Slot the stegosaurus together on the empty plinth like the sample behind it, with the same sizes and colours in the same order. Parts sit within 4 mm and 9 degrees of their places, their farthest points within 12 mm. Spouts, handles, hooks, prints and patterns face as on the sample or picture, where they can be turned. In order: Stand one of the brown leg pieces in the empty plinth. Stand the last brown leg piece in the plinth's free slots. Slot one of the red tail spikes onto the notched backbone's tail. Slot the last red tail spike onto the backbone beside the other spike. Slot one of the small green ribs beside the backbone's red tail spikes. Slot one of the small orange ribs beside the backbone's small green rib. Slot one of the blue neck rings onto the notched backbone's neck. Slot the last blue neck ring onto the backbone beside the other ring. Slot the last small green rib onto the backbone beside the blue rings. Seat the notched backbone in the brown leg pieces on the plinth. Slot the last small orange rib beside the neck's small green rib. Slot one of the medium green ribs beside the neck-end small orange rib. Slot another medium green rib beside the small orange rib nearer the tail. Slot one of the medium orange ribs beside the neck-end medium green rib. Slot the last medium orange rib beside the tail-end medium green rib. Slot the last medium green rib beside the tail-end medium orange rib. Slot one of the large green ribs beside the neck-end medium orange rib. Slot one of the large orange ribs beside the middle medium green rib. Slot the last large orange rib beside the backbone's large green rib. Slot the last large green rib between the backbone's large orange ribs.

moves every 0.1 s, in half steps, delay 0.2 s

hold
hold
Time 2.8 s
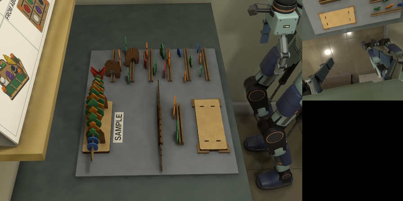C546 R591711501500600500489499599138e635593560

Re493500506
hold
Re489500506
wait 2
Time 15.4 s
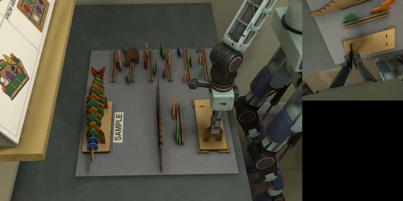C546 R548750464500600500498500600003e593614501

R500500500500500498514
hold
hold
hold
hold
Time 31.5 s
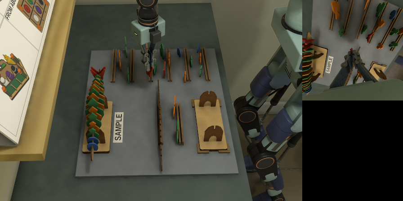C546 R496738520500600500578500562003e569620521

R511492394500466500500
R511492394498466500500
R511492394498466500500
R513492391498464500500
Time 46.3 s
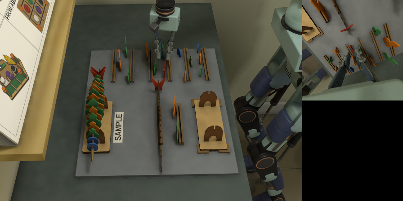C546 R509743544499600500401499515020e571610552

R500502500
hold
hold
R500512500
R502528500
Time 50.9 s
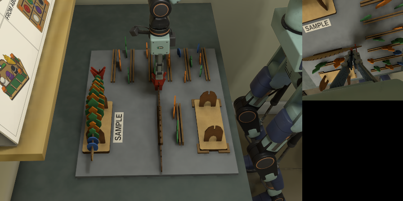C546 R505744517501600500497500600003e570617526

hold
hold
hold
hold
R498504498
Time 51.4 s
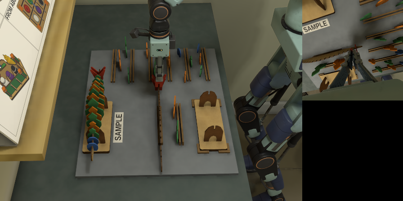C546 R505744517501600501498499600003e570617526

R498508498502498500500
R498508498
R500508498
R500508500
R500508500
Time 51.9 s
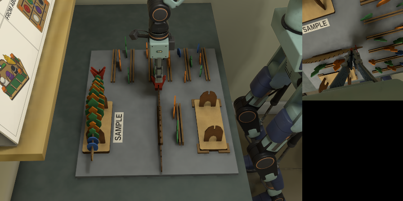C546 R504746517501600502497498600003e569618525

hold
hold
hold
R500502502496500499500
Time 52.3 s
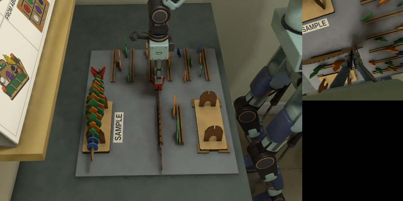C546 R504747517501600502497498600003e569619525

R501504506492500500500
R502504510488500500500
R502504510488500500500
R500504510490500500500
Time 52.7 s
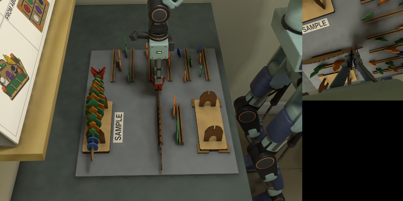C546 R504747518501600497497503600003e568618529

R498504511489500498500
R500504508489500498500
R500506508490500500500
R500508508488500500500
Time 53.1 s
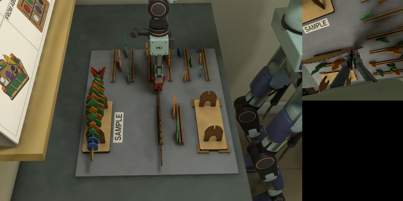C546 R504748520502599489497511599003e566618535

R500506508488500500500
R500506510490500500500
R500506508490500500500
R499508506492500500500
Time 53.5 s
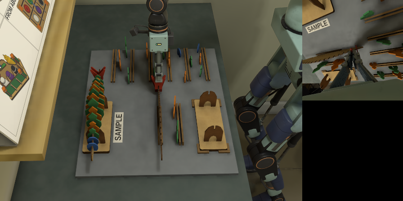C546 R504749522502598480497520598003e564618542

R500510502
R500512498
R499512496
R500508498
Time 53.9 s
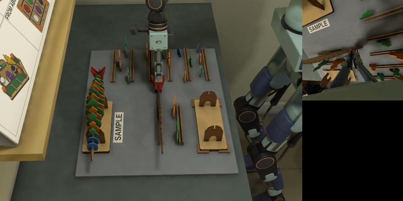C546 R504751523502597476497524597003e562619545

R500504498
hold
hold
hold
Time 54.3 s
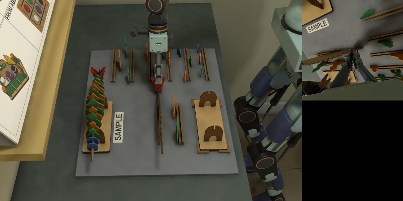C546 R504752522502597476497524597003e562620544

R500504500
R500508498
R500510498
R500512498
R500512498
R500512498
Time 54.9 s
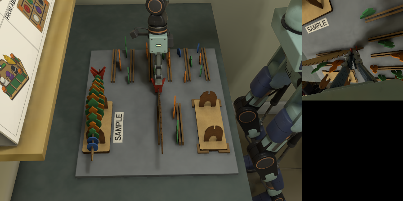C546 R504754522502597476497524597003e561621544

R500512498
R500512498
hold
R500504500
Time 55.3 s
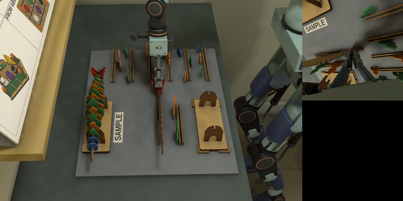C546 R504756522502597476497524597003e560622544

R500502500
hold
hold
R501496496508500500500
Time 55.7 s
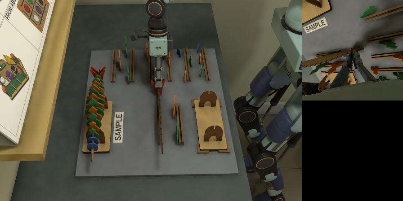C546 R504756522502597476498524597003e560622544

R502492491518500500500
R503488485525498501500
R501488485525498501500
R499490486522500500500
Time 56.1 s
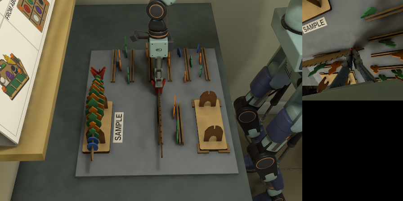C546 R505754520501599486497514599003e563620536

R499492486520500500500
R500496490514500499500
hold
hold
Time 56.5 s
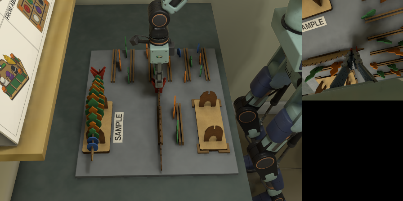C546 R505752517501600501497499600003e566621524

hold
hold
R500500500500500500510
R500500500500500500503
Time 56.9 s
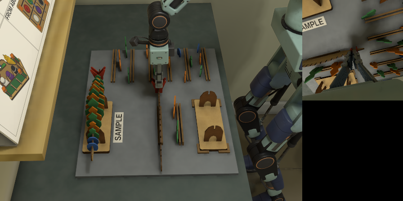C546 R504752518501600501497499600003e566621524

R500494500
R500482500
R502468502
R503456504500502500500
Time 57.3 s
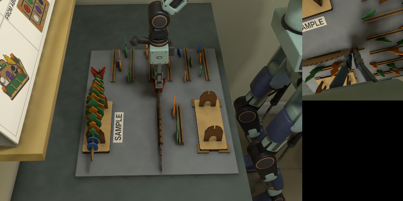C546 R504751517501600501497499600008e567620524

R508456511500508500500
R517468523500522500500
R523480534500532500500
R526488538500536500500
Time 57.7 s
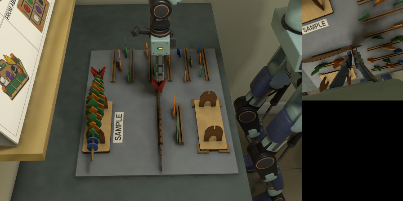C546 R507742520501600501505499600008e572615526

R526494538500536500500
R528496537500536500500
R528498537500536500500
R528498537500536500500
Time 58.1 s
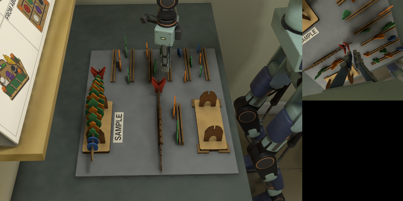C546 R512740528501600501532499595008e576610528

R528500537500536500500
R526500536500536500500
R526502536502536500500e510494498
R526502538502536500500e510494498
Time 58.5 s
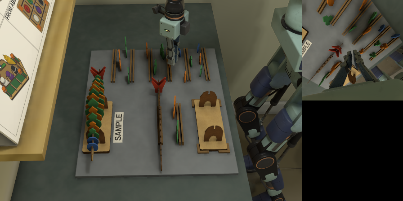C546 R518740536500600500556500583008e579607530

R526502538500536500500e509492502
R526502538500536500500
R528504537500536500500
R528504537500536500500
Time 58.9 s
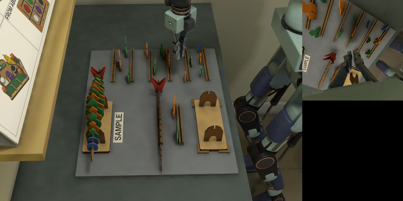C546 R524740545500600500577499564008e581606531

R526504538500536500500
R526506538500536500500
R526510536500536498500
R526512538500536500500
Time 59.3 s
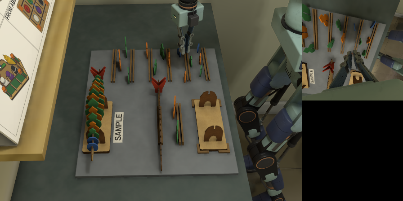C546 R530742553500600500592500540008e583604533

R523516532500532500500
R517520523502522500500
R509520514502510500500
R506512507500504500500
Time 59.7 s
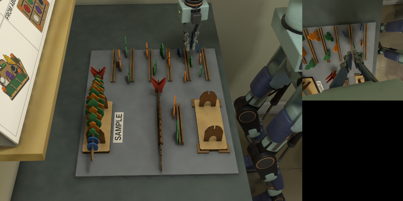C546 R535745560500600500598500518008e581605535

hold
hold
hold
R502508498500500500512
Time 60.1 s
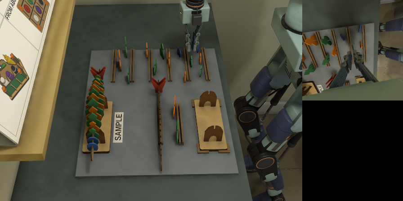C546 R536746560500600500599500516008e580605535

R504520497
R504534499500498500500
R504542499
R502536500
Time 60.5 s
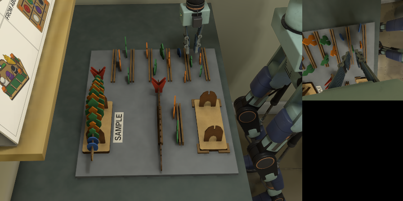C546 R536751560500600500599500517020e577607536

R500526500
R500512500500500500500
hold
hold
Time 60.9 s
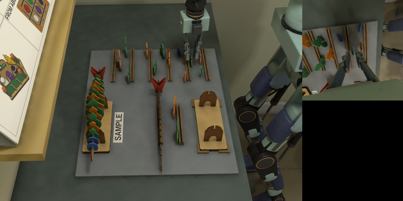C546 R537757560501600500598499517020e573610537

hold
R500500500500500500480
hold
hold
hold
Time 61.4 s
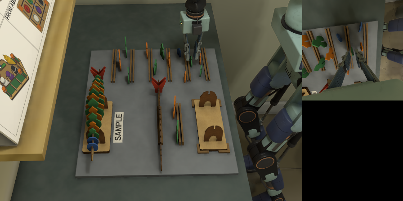C546 R537757560501600500598499517013e573610537

hold
hold
R500492500
R500478500
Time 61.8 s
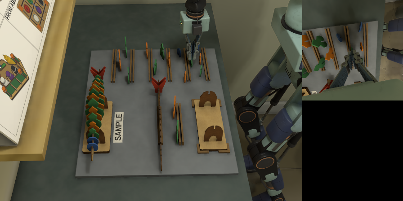C546 R537757560501600500598499517003e573610537

R494468491500494500500
R485462478500484500500
R477462466500472500500
R474468460500466498500
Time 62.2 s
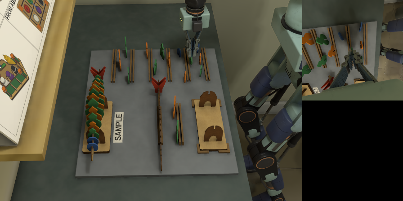C546 R535750558500600500597500523003e578607535

R471472459500464498500
R471476457500462500500
R471478457500462500500
R471478455500462500500
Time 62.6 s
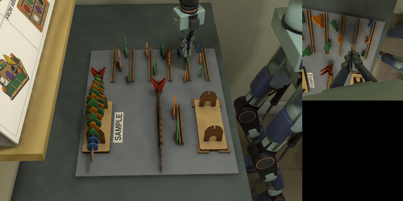C546 R529744549501600500588499548003e581606532

R471480455500462500500
R471480455498462500500
R471482455498462500500
R469484457500464500500
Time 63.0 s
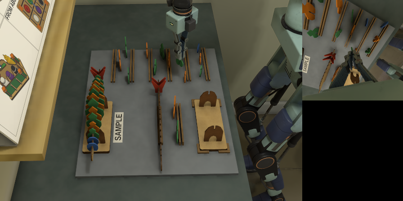C546 R522739539501600500570499572003e582606530

R469484455500464500500
R470484453500462500500
R471488455498462500500
R468490453498462500500
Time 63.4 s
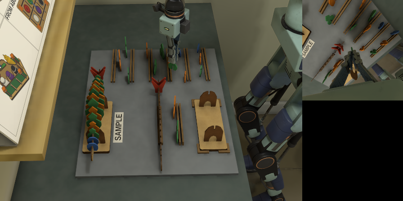C546 R516735529501600501547499588003e580607528

R468494453500462500500
R468500453500464500500
R469510455498462500500
R472526461498462500500
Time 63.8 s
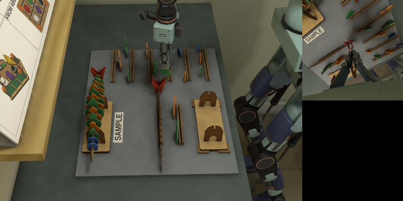C546 R509734519501600501520499598003e577611526

R480536471498472502500
R491536486500484502500
R497526496
hold
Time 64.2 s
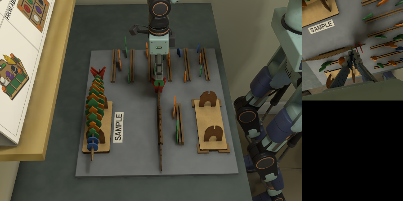C546 R504741513501600501499499600003e571616524

R500502500
hold
hold
R500502502
R501506504e503502493
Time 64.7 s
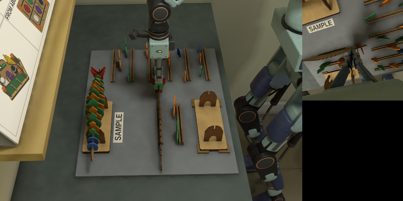C546 R504742513501600500498500600003e571617524

R503508504
R502508500
R500508500
R500508500
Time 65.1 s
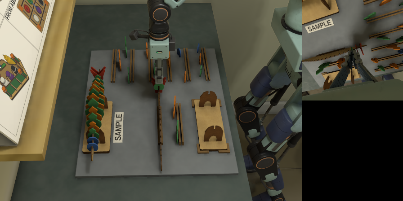C546 R505744513501600500498500600003e571617523

R500506500
hold
hold
hold
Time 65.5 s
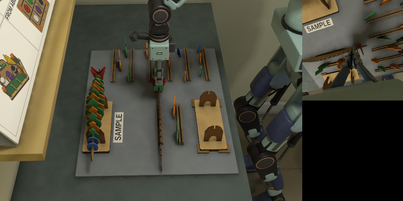C546 R504745513501600500498500600003e570618523

R500504500
R500508500
R500510500
R500510500
R500512500
R500512500
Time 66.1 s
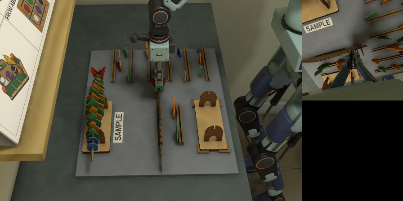C546 R504746513501600501498500600003e569619522

R500508500
hold
hold
R500502500
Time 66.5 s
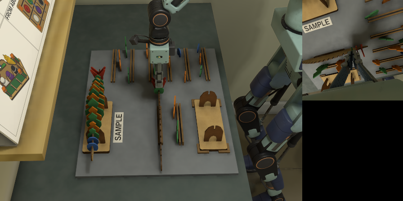C546 R504748513501600500498500600003e569620522

R500506500
R500508500
R500510500
R500510500
R500510500
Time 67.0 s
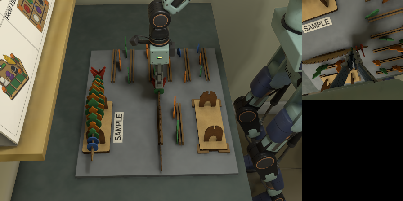C546 R504749513501600500498500600003e568620522

R500510500
R500510500
R500508500
R500504500
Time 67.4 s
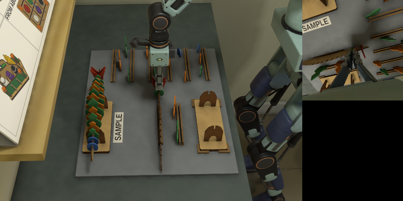C546 R505751513501600500498500600003e567621522

R500502500
hold
hold
R500500500
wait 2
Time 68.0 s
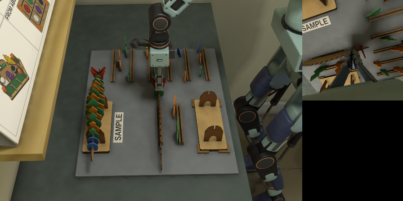C546 R505751513501600500498500600003e567621522

R500500500500500500510
R500500500500500500503
R500498500
R500486500
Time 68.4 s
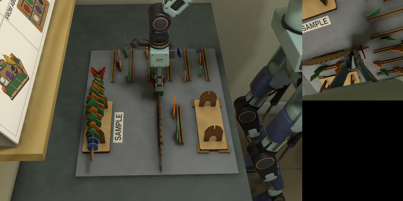C546 R505751513501600500498500600016e567621522

R500472500
R508462509500508500500
R517458521500520498500
R525464532500530500500
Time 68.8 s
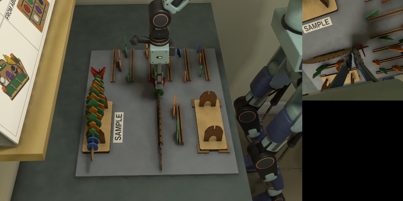C546 R505746514501600501501499600008e570618523

R530476537500534500500
R532486538500538500500
R531492543500538500500
R533496544500538498500
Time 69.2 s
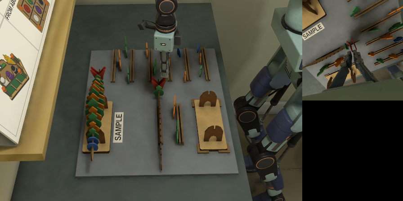C546 R511740522500600500526500597008e576611525

R533496542500538498500
R533498542502538500500
R535500542502538500500
R533502542500538500500
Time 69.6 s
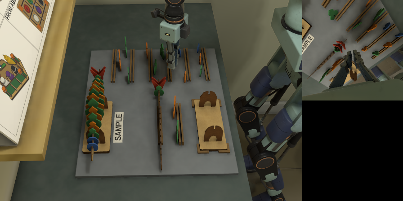C546 R519739531501600500553500585008e580607528

R533502544500538500500
R533502542500538498500
R533502542502538498500
R533502542502538500500
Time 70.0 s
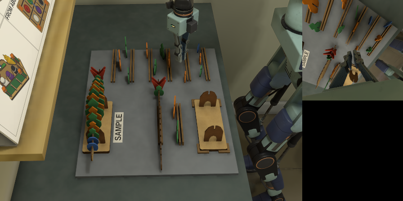C546 R526740541501600499575500566008e583604531

R533504542500538500500
R533504542500536500500
R533506544502538500500
R533508542502538500500
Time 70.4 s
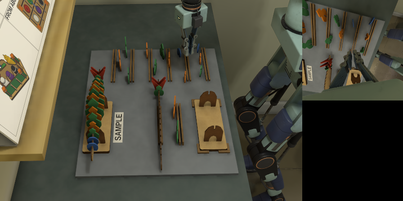C546 R533741550500600499591500542008e586602533

R533508542500538500500
R531510543500538500500
R533516542500538498500
R527520533502528498500
